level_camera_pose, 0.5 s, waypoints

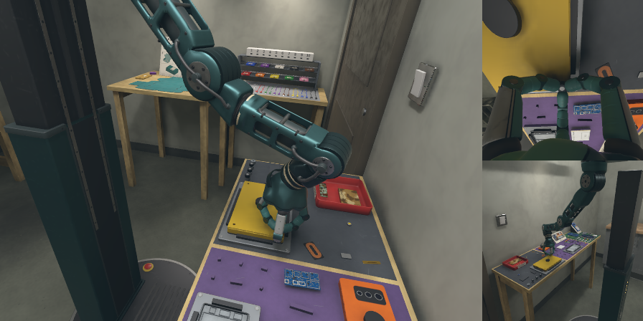R 114 434 458, -1 100 -1, 70 0 -71, 10, tips 0 -14 136, 11 7 136, -12 7 136. Base. Camera 1305, 3 48 88, 100 -6 0
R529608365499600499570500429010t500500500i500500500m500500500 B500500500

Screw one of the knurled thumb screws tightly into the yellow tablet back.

R528609365500600500489500401000t500514489i481490483m521490481
